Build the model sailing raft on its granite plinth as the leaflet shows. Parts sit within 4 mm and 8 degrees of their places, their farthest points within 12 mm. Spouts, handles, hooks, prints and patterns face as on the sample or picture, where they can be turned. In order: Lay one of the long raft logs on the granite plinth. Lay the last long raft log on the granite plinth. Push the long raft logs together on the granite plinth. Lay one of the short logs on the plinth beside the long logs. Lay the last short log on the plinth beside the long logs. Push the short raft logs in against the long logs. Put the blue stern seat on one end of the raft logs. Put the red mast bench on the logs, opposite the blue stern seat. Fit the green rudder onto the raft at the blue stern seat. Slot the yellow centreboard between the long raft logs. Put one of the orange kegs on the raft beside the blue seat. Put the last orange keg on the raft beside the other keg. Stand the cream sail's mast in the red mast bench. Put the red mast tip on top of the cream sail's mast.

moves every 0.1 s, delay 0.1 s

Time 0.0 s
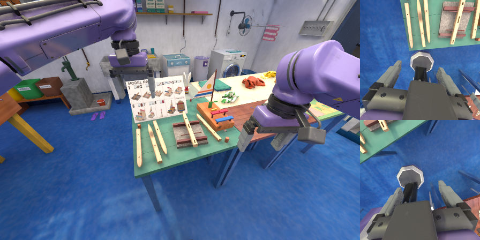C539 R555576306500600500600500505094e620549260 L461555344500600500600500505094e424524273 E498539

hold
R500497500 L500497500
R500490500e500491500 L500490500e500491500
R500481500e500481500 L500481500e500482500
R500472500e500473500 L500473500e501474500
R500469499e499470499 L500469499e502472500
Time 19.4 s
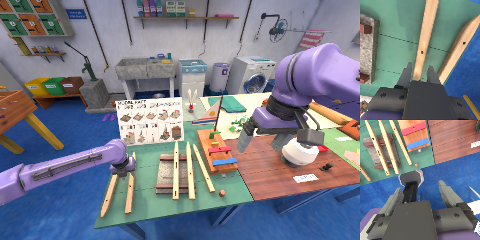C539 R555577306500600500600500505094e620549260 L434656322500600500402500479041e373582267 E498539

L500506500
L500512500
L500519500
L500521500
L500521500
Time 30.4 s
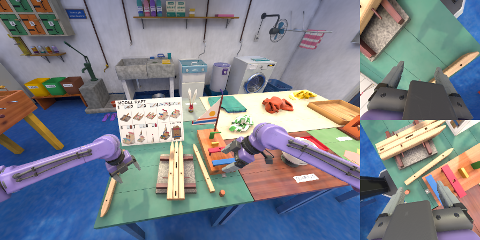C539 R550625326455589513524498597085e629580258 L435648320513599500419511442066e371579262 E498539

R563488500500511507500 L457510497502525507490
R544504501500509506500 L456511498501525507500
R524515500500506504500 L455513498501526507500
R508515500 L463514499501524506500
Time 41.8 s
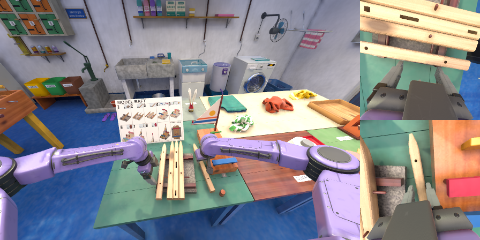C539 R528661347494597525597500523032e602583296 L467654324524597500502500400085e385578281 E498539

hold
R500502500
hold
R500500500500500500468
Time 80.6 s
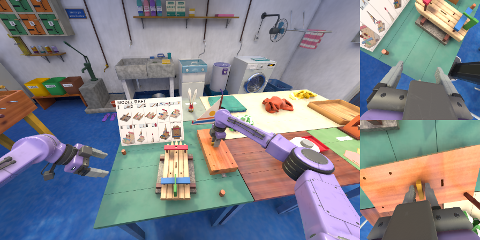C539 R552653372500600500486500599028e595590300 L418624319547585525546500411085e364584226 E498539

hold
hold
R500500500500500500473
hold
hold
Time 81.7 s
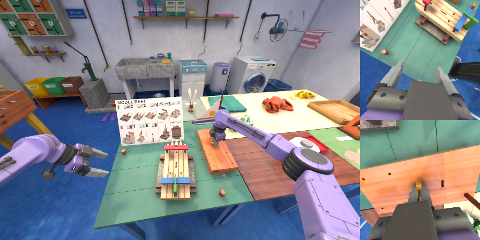C539 R552653372500600500486500599011e594590300 L418624319547585525546500411085e364584226 E498539

R500458499500498500500e502484501
R498449499500491500500e500480502
R493444496500482500500e500480501
R477446486500472500500
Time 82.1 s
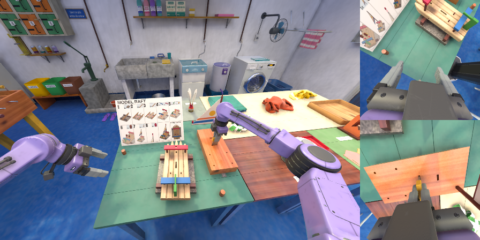C539 R552640372500600501483499599011e595585300 L418624319547585525546500411085e364584227 E498539

R459453474500465500500
R443464463499463499500
R435474458499463499500e484489508
R430482456499464500500e481495509
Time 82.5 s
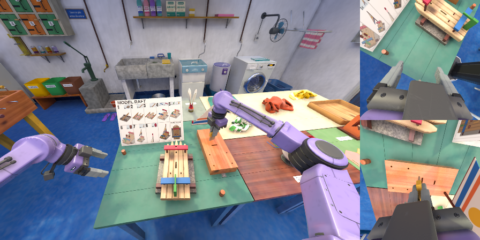C539 R541624365500600501451499587011e594579300 L418624319547585525546500411085e364584227 E498539

R429488455499464500500e474498512
R428493455499464500500e471500512
R428498455500464500500e466503513
R428505455500463500500e461506513
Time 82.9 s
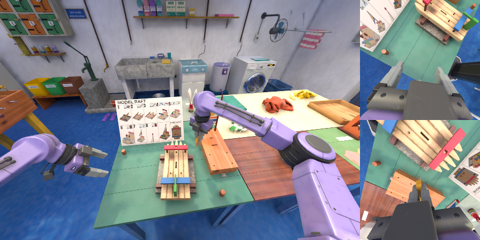C539 R518619351500600500420500560011e587577304 L418624319547585525546500411085e364584227 E498539

R432514458500462501500e460514512
R448530467499463501500e467528508
R467543479499466501500
R484545489500475501500
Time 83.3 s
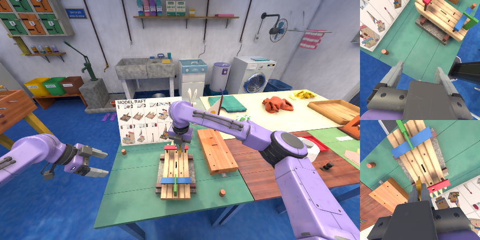C539 R497623337501600500402501522011e574581308 L418624319547585525546500411085e364584227 E498539

R494538496500484501500
R499523499
hold
R500504500
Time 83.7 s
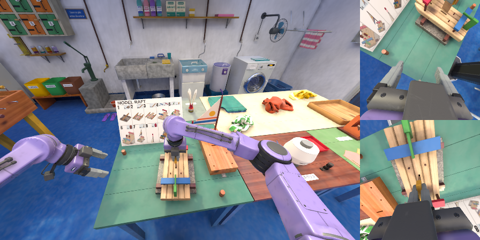C539 R492636334500600500400500499011e571591308 L418624319547585525546500411085e364584226 E498539

hold
hold
hold
hold
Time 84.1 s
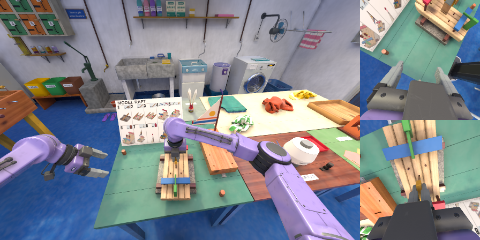C539 R492638334500600500400500498011e572592308 L418624319547585525546500411085e364584226 E498539

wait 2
R500502500
R500504500
R500507500
R500507500e500508499
R500508500
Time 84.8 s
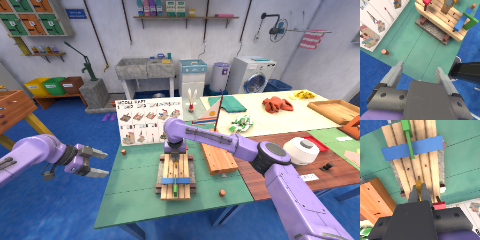C539 R492639334500600500400500499011e571592308 L418624319547585525546500411085e364584226 E498539

R500507500
hold
R500503500
R500502500
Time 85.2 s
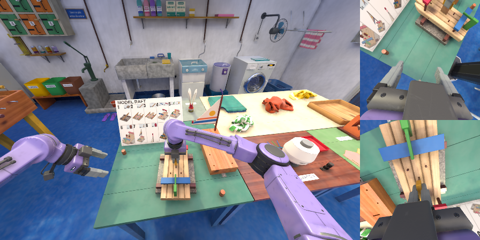C539 R492640335500600500400500499011e571594307 L418624319547585525546500411085e364584227 E498539

hold
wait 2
R500509500
R500516500
R500521500
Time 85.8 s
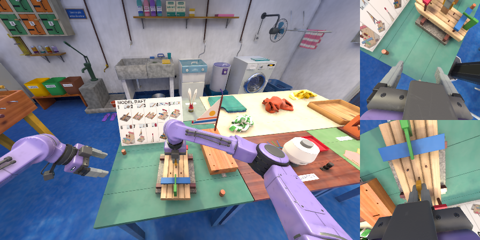C539 R492641335500600500400500498011e571594307 L418624319547585525546500411085e364584227 E498539

R500521500
R500519500e500513497
R500516500e500512497
R500511500
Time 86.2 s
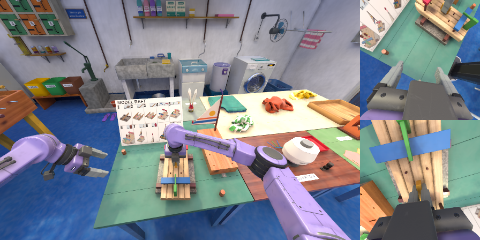C539 R492647335500600500400500499011e571598307 L418624319547585525546500411085e364584227 E498539

hold
hold
hold
R500503500 L499501507500502502500
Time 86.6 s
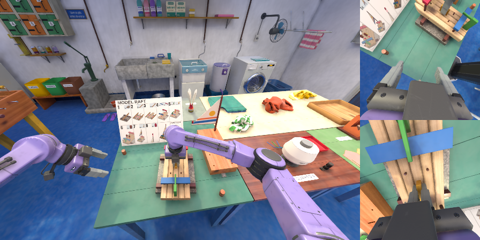C539 R492649335500600500400500498011e571599307 L418624319547584525546500411085e364584227 E498539

R500501500500500500513 L498503514500503505500
L496509526499506509500
R500498501 L495516534499508511500
R500488500 L494519537499509512500
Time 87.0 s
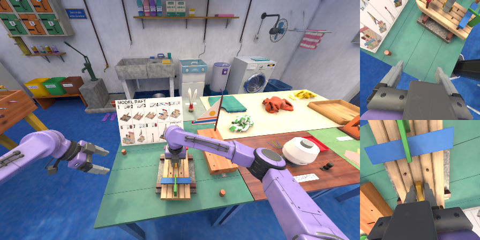C539 R492649334500600500400500498024e571599306 L417625324543587522542502409085e364582231 E498539

R501477500501502501500 L494520537499509513500
R506466500501512503500e513482501 L492523543498510515500
R515460499502524506500e526480498 L491527550497512517460
R535464498502536510500e549483489 L491528552497513517460
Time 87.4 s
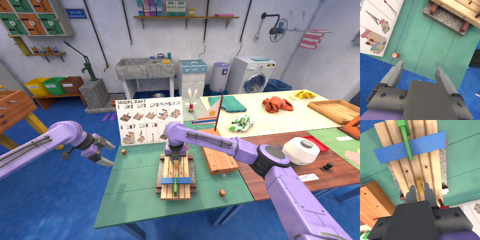C539 R493641335498600501400498505024e573596307 L414633337532593516531505405085e366578248 E498539

R554471496501544513500e570487477 L493526550497512516460
R571479494499549515500e583492463 L494523543497511514500
R579482492497550516500e586494450 L494522538497510513500
R582484491495550517500e584495437 L493526536496511514500
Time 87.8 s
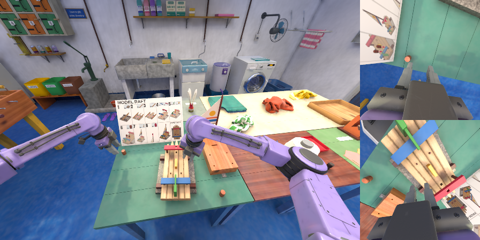C539 R510632333485599506415484551024e592591301 L412641352517598508517505402039e374575267 E498539

R582484490494550517540e576492428 L492532535495512514500
R582484490492549518540 L494533526496511513500
R582484489490549519540 L496530514497508510500
R581483488488548520521 L498519504
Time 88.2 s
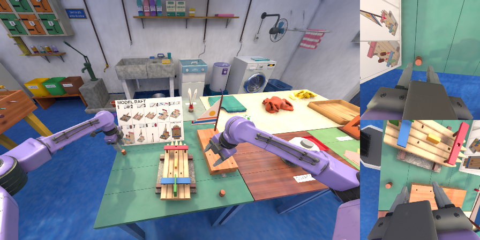C539 R537627331470595512459476588064e618589279 L409651363504600501504501400039e385577282 E498539

R579482487486547521500 L499509500
R572485488485543520500
R563490490486539519500
R544501494488530515500
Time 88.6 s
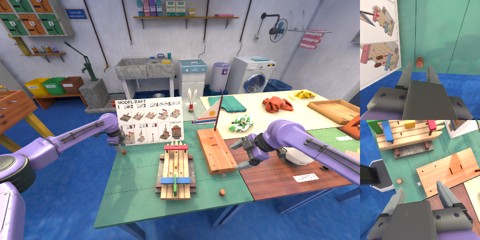C539 R561621327456588517513488598085e631582251 L409654364500600500502500400039e388579285 E498539

R525509497491521511500
R510511499
R503507500498505502500
R501503500
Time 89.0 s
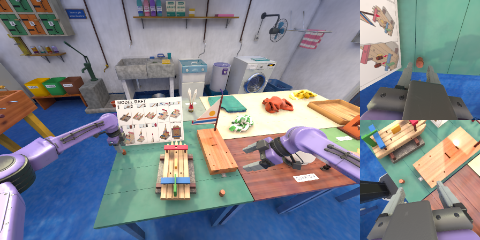C539 R570623326450584520536500593085e632579239 L409654363500600500502500400039e388579285 E498539

hold
hold
L500507500
L499515501e501509501
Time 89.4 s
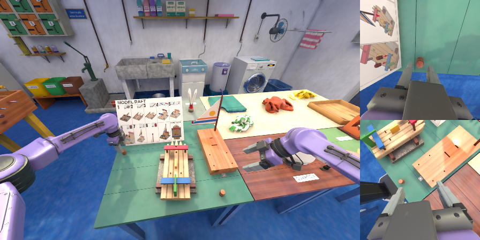C539 R570624326450584520537500593085e632579239 L409654363500600500502500400039e388579285 E498539

L499523500e503513503
L500525501e503515502
L500524500e504511504
L500521500e504510504
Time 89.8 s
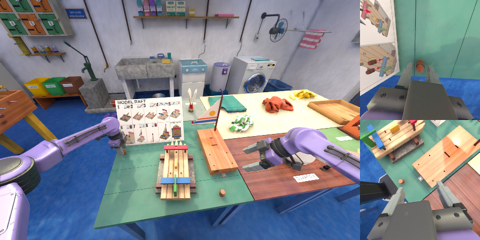C539 R570624326450584520537500593085e632579238 L409661364500600500502500400039e389582285 E498539

L500514500
hold
L500503500
hold
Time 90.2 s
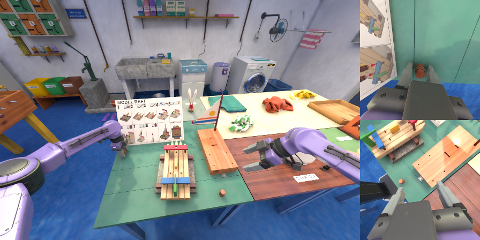C539 R570624326450584520537500593085e632579238 L409666364500600500502500400039e389585286 E498539

hold
L500500500500500500461
hold
hold
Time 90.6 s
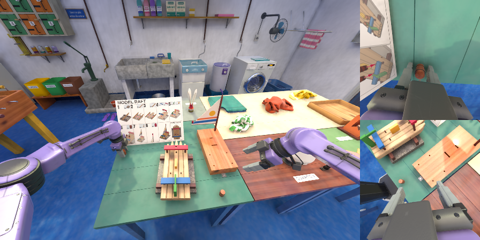C539 R570624326450584520537500593085e632579239 L409666364500600500502500400025e389585286 E498539

hold
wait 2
L500489500
L502478499
L511464494
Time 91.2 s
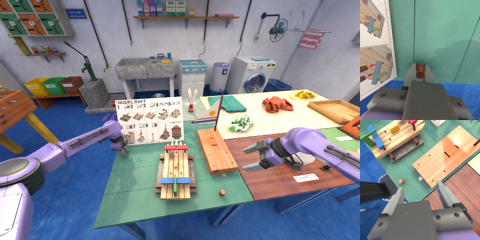C539 R570624326450584520537500593085e632579238 L409666364500600500502500400021e389585286 E498539

L524458486
L541462476e491479491
L556471467e494482493
L566481461e498487497
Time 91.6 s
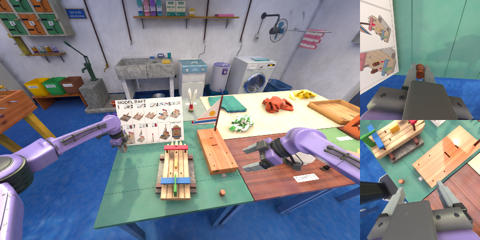C539 R570624326450584520537500593085e632579239 L415654360500600501502501400021e387578284 E498539

L570487459
L572489458
L573490459
L573489459e519487514
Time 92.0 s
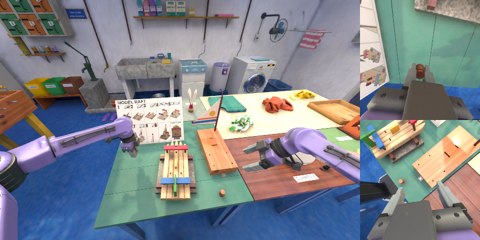C539 R570624326450584520537500593085e632579239 L437648348500600501502501400021e387573283 E498539

L574488460
L574488461
L573488463e536485521
L571490464e540487521
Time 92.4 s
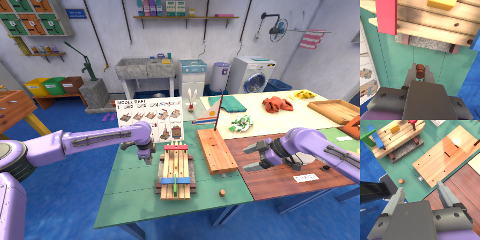C539 R570624326450585520537500593085e632579239 L461644335500600501502501400021e394568288 E498539

L565493467e540490519
L549501475
L531508484
L515509492
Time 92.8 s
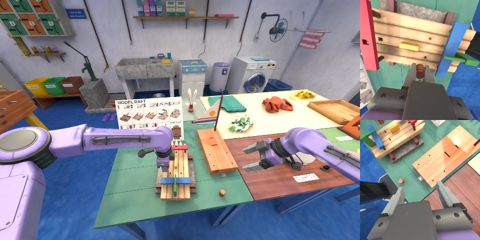C539 R570624326450584520537500593085e632579239 L482642325500600500502500400021e407564295 E498539

hold
L501502499500500499500
hold
hold
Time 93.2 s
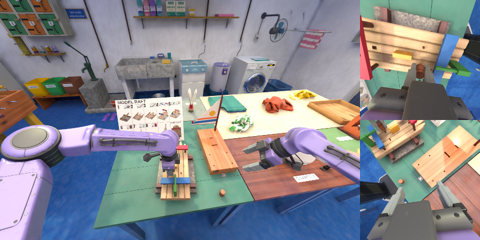C539 R570624326450584520537500593085e632579238 L486644323500600500502500400021e410565296 E498539

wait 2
L499503500
L500506500
L500508500
L500508500
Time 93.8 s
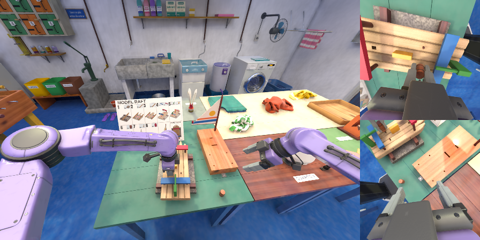C539 R570624326450584520537500593085e632579239 L486645323501600500502500400021e410565296 E498539

L500509500
L500509500
L500510500
L500509500
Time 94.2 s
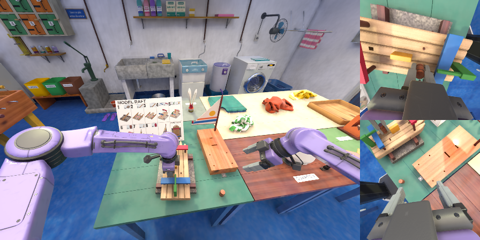C539 R570624326450584520537500593085e632579239 L486647323500600500502500400021e410566297 E498539

L500508500
hold
hold
hold
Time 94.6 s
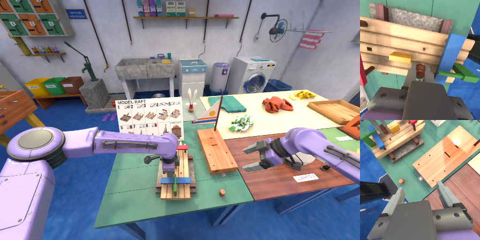C539 R570624326450584520537500593085e632579239 L486649323500600500502500400021e411567298 E498539

R496502498499500498500 L500503500
R492505494498499495500 L500502500500501500510
R485512488497498491500 L500501500
R480518483496497488500 L500498500
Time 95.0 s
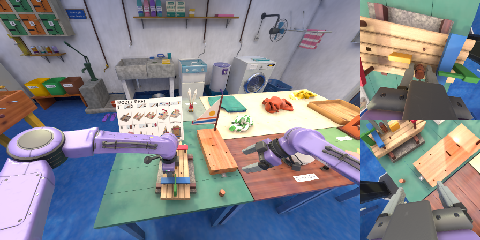C539 R569625325453586519537500593085e632579239 L486649323500600500501500400031e410567297 E498539

R476523479496497486500 L500488499e497497498
R474527477496497485460 L498478499500499499500
R472530475495496484460 L491469499501497497500
R470532474494496483460 L480465499502494494500
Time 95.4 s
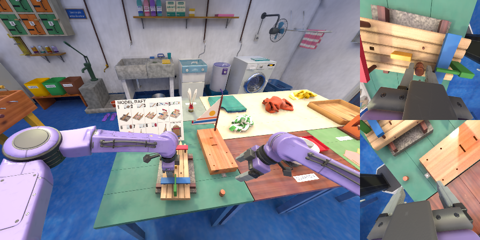C539 R561632318466593514533498594069e632581244 L486645323501600500501500400031e410566297 E498539

R471530475495496483485 L461468496504491490500e445493467
R474527478495496485500e490518539 L443472494505489487500e427503451
R477530480495496484500 L429476493506487485500e418513434
R480535481494496484500 L424479492505486485540e422520422
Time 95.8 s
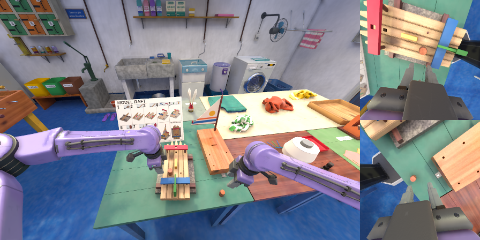C539 R552642310484598506529499596039e630585256 L473635322512599506511504401031e395563287 E498539

R487535487495496486500 L423480493505486484540e431528412
R494529493496497489500 L423481494504486484540e445534409
R499519497 L422481496503487483513
L421482497503487483500
